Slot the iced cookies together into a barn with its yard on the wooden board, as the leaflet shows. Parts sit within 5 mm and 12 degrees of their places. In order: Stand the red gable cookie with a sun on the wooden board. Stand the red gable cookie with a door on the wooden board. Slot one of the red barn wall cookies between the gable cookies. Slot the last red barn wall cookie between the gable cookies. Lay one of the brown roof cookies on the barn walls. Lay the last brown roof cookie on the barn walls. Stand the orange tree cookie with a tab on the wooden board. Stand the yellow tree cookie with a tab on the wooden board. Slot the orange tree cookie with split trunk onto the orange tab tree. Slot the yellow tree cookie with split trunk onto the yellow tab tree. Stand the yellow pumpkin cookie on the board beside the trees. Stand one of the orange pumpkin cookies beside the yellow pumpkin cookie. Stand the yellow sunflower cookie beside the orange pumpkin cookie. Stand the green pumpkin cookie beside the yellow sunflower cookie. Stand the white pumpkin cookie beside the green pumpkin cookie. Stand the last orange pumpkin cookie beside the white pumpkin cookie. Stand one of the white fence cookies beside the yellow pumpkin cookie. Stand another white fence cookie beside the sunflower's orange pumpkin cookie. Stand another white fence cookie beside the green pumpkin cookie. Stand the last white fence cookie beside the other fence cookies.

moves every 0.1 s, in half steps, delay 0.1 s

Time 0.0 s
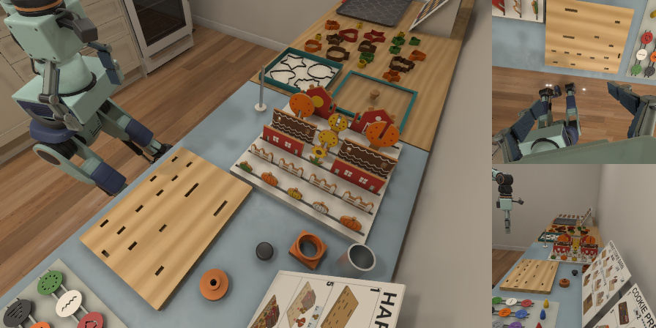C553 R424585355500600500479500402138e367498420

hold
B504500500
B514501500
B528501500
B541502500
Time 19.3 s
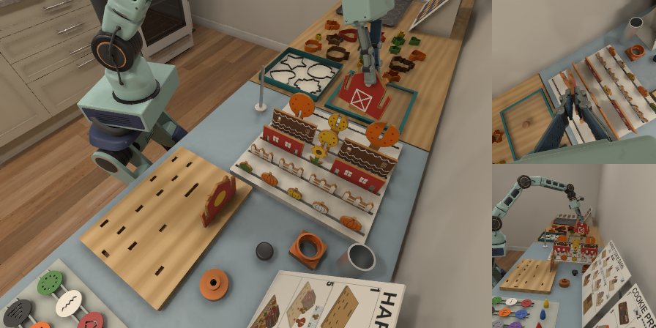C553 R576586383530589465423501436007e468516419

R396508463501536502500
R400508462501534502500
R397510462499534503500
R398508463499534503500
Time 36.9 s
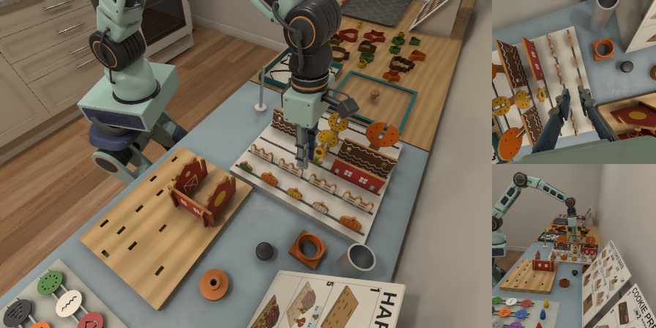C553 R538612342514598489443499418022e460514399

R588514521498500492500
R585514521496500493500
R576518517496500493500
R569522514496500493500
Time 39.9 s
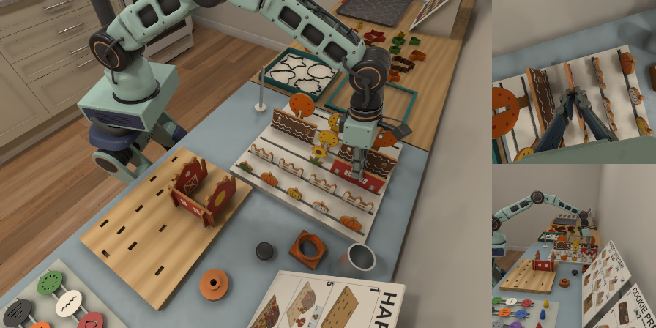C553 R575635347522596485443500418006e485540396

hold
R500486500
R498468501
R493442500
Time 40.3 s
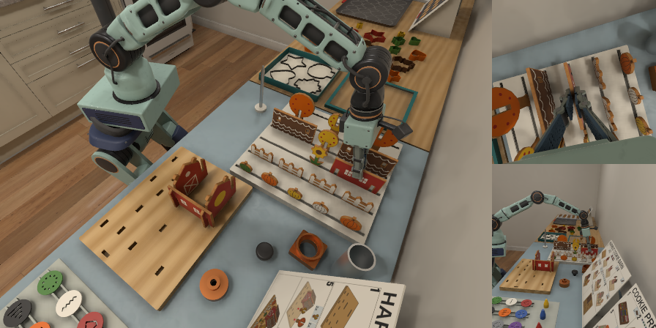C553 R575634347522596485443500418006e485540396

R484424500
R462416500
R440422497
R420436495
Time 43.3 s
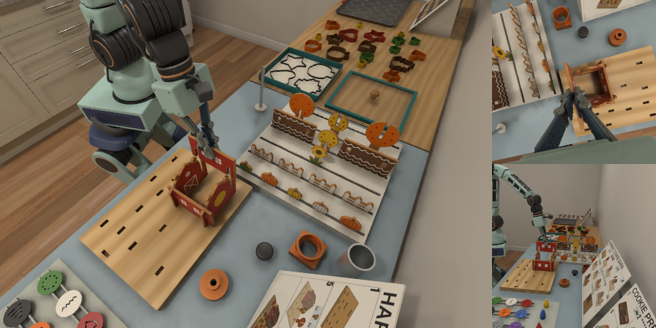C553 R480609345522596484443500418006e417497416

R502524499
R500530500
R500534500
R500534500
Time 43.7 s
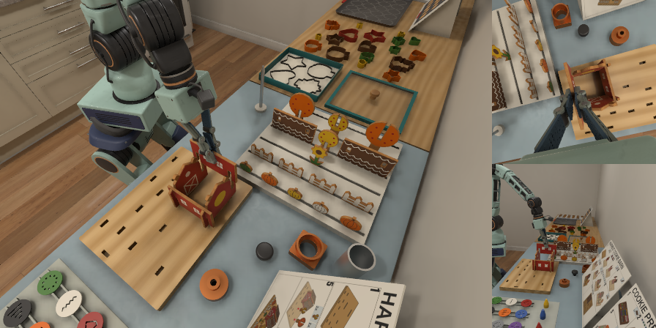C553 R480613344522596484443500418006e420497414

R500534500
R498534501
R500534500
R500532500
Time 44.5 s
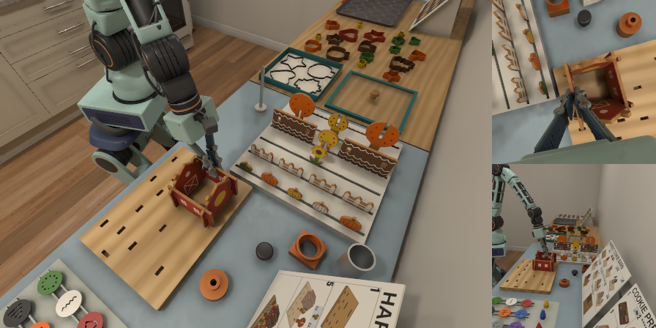C553 R480627344522596484443500418006e428499408

R500514500
R500504500500500500506
hold
hold
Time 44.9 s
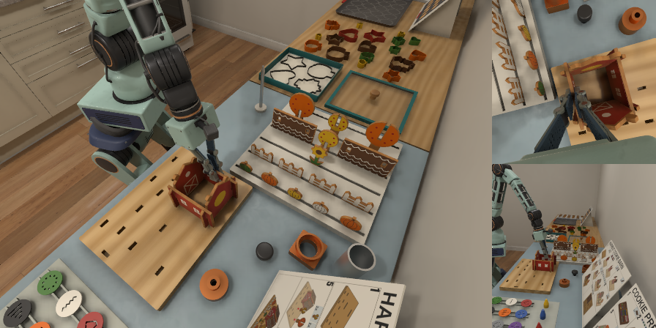C553 R480631344522596484443500418006e430500406

hold
hold
hold
R498486504500500500510
R492468507
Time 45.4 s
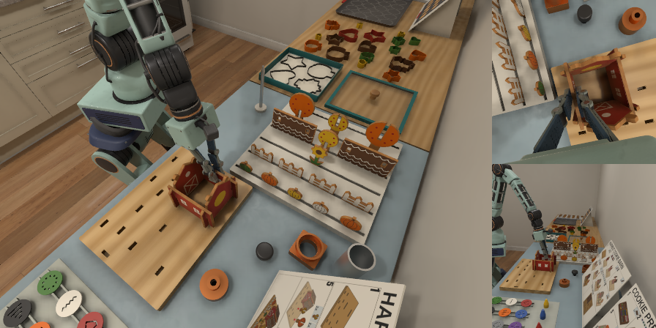C553 R480631344522596484443500418014e430500406

R486444511
R487428513
R516432514
R550448517
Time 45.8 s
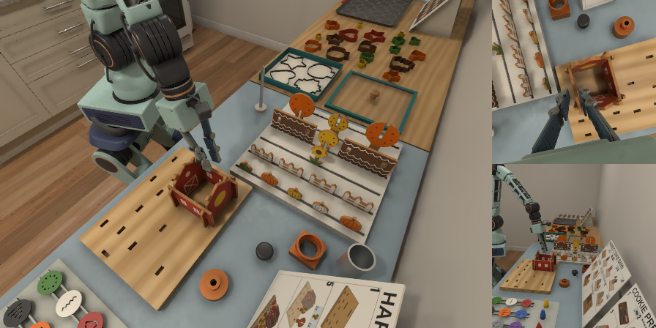C553 R478620346522596484443500418022e421498413

R583470517
R600488519
R606498517
R609502518
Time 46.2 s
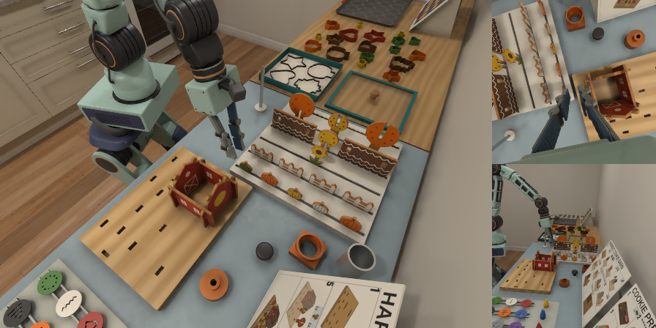C553 R496613351521596484443499418022e424498413

R605504518
R605504518
R606504517
R606504517501498497500
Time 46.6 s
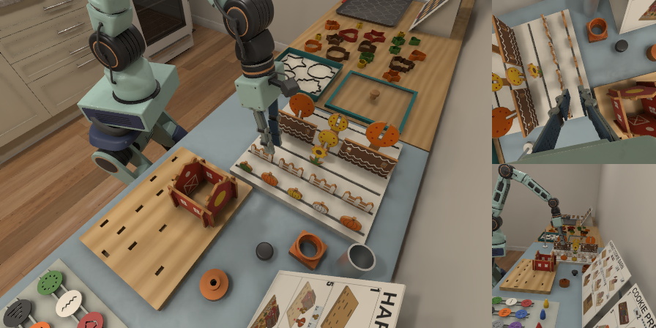C553 R516613354521596484443499418022e439502409

R606504517
R604504517
R605504516
R604504517
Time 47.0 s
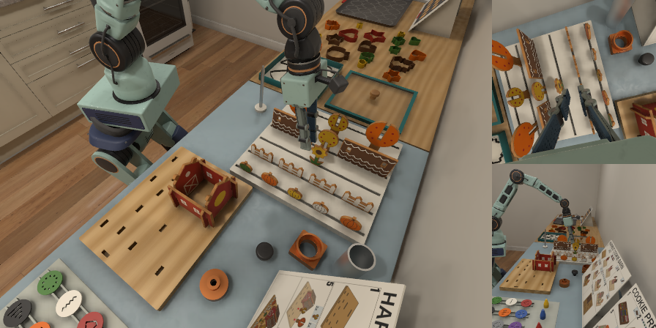C553 R539614358521597485443500418022e455509407

R598506515e568546503
R594506516
R588508514
R583508513
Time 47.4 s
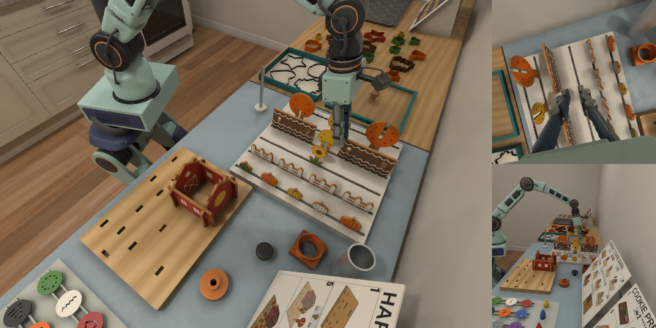C553 R563616362521597485443500418022e470519407

R576512510
R565516507
R549520503
R532520502
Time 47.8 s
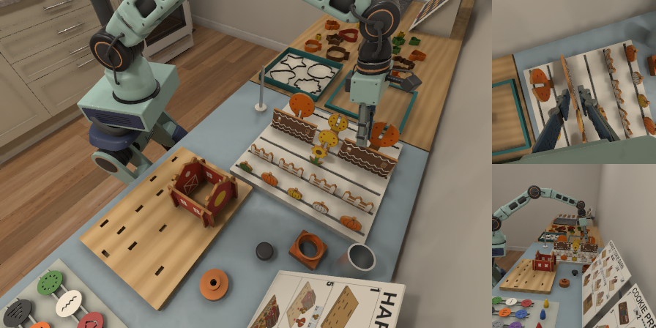C553 R577618364522596485443500418022e482532406

R516510500
hold
hold
hold
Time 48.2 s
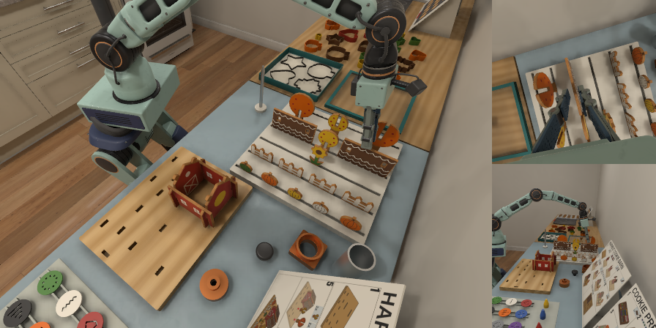C553 R582621364522596485443500418022e485537405

hold
R501510497
R504520495
R508536493
R512544493
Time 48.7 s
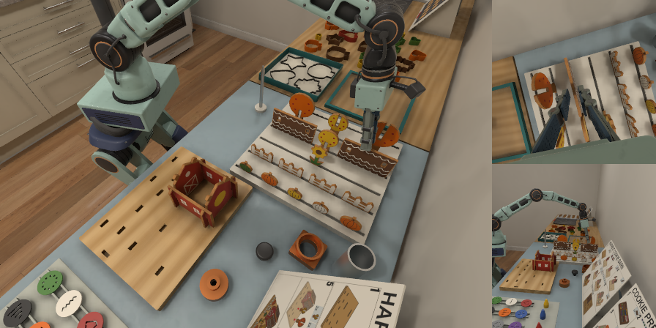C553 R582623363522596485443500418022e486538405

R510538494
R507524496501500497500
R502510499
R500504500
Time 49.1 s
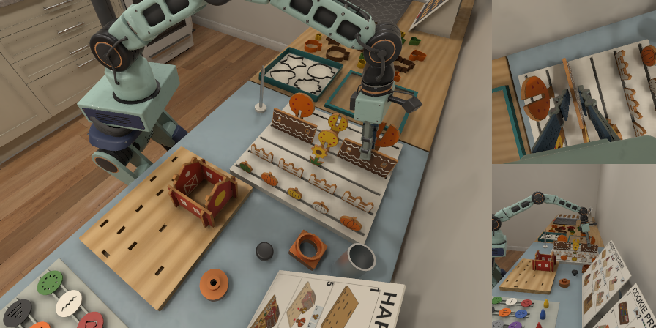C553 R584630362522596485443500418022e488542403

hold
R500500500500500500485
R500500500
hold
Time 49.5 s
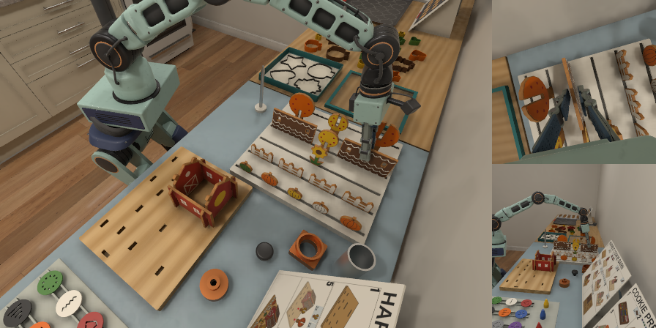C553 R584631362523596485443501418021e488542403

hold
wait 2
R500486500
R500466500
R497438499
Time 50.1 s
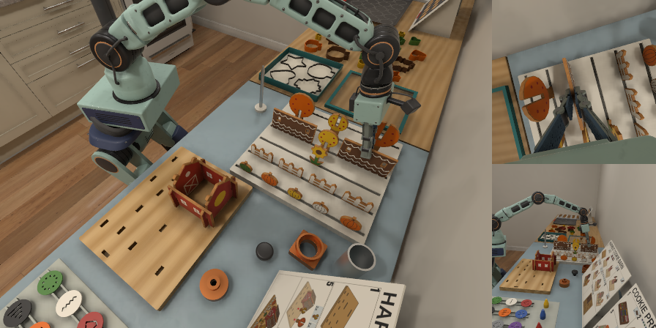C553 R584630362523596485443501418007e488542403

R495418499503502501500
R487400498505508501500
R479396496508516502500
R471404494514522503500
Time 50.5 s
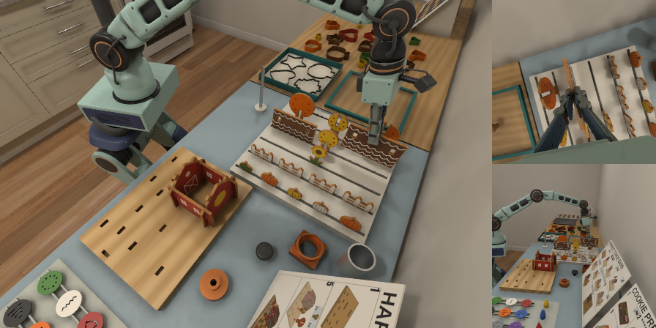C553 R583614362523596486441502419007e485537403

R463416492516528504500
R459438490519532505500
R457458491519534505500
R457474491519532505500
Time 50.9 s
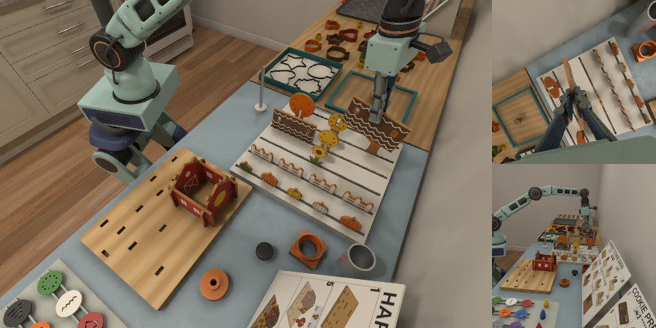C553 R575595360518598493426509433007e482534400

R457480491519532505500
R458488493519532505500
R457496491521534504500
R457498491520532502500
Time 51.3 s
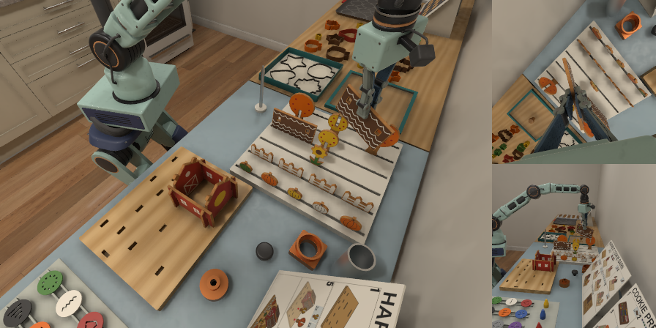C553 R567591359515599502414514452007e478531396

R458502493518532503500
R458506493519532505500
R460508492519532505500
R459508490519532505500
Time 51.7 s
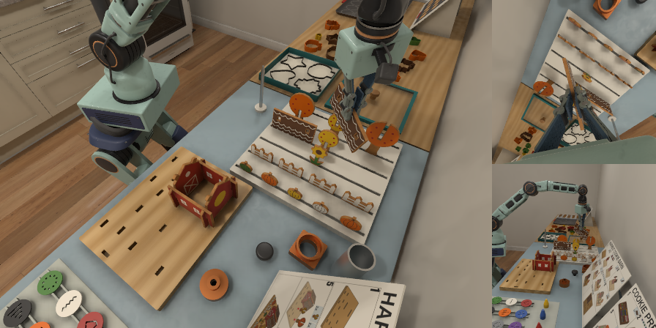C553 R557591357515598514404518480007e472526394

R458508493519532505500
R458510493519532505500
R459510490518532503500
R460510492518532503500
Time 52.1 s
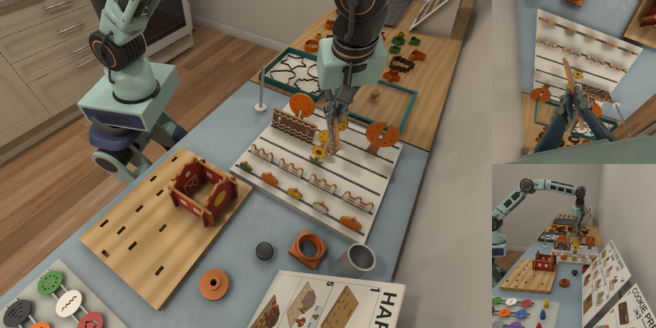C553 R548593355517596524401515507007e466522392

R458510493519532505500
R458510493519532505500
R459508490519532505500
R458510493520532506500
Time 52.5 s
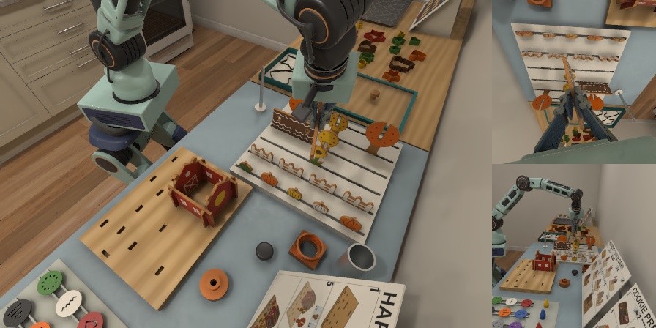C553 R540595353521592532405511530007e461518390

R457510491519532507500
R459510490517528513500
R457510491519526519500
R460510492520524521500
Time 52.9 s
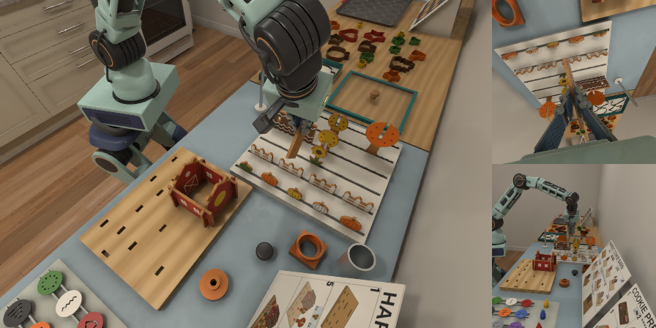C553 R530598351525588540416499555007e457516389

R458510493520524521500
R457510491518524522500
R458510493519524524500
R460510492519524524500
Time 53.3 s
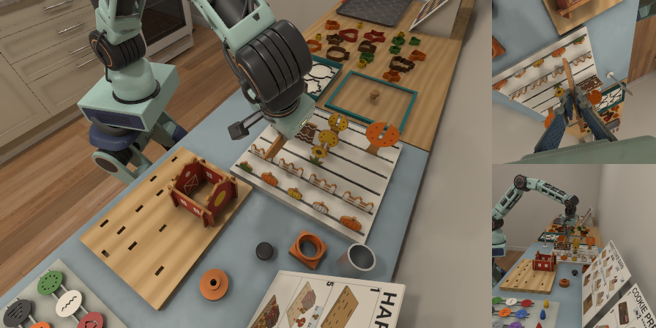C553 R521600349519585548430478568007e457518385

R459510490518524522500
R457510491520526521500
R458510493520524521500
R460510492518524522500
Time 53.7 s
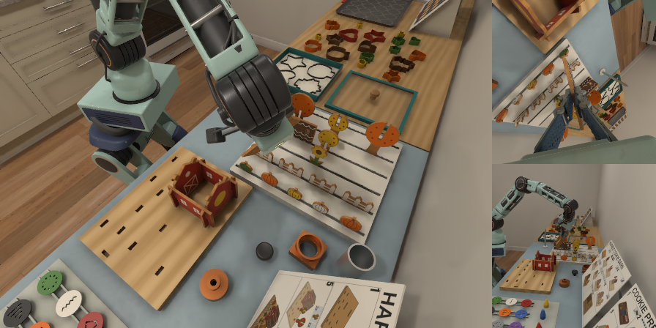C553 R512602348515581557449457575007e458521381

R463510492517522520500
R461510493517522520500
R463510492517522520500
R463508492516520518500
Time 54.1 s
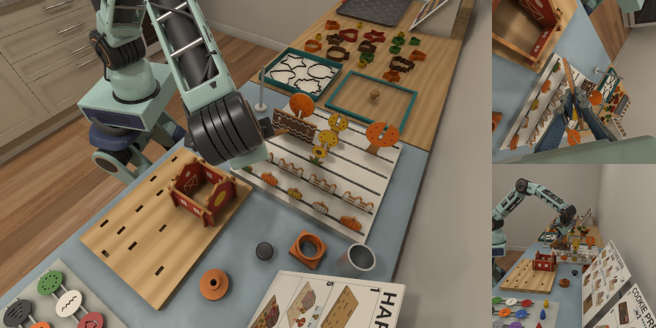C553 R503604346514575565470441575007e457524376

R464508491516520518500
R465510493516520518500
R467510492516520518500
R467510492515520517500
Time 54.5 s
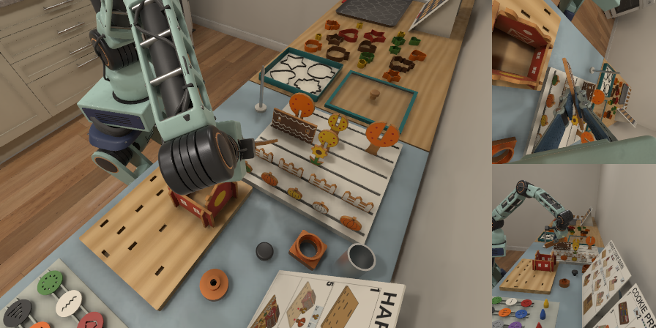C553 R495606344515569571491429570007e457527372

R467510492515520517500
R469510491514518515500
R471510492514516515500
R471510492513516513500e481510476
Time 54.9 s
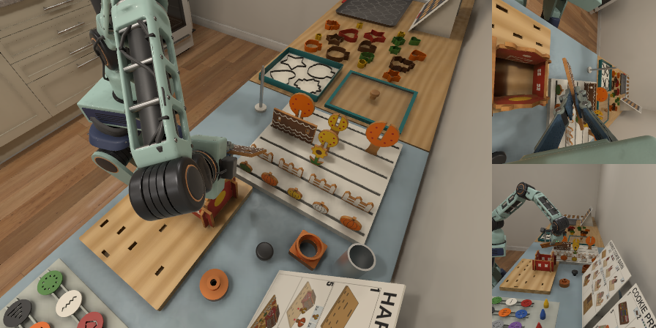C553 R489608343517563576508423563007e456530368

R471512492513516513500e478508476
R470512490511514514500e478510476
R475514490510512513500e477510477
R478516490508512509500
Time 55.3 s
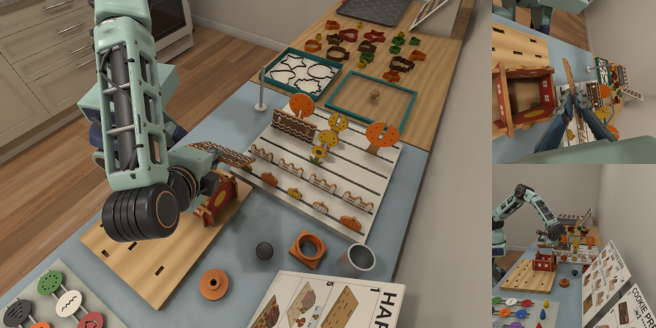C553 R483611341520558579524419553007e452532363

R481516488506508506500
R488516491
R493512492
R498506497
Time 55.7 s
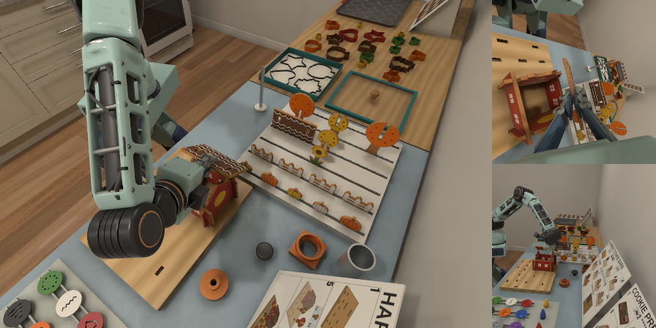C553 R478614338522555581532418547007e449535359

hold
hold
hold
R500500500500502500500
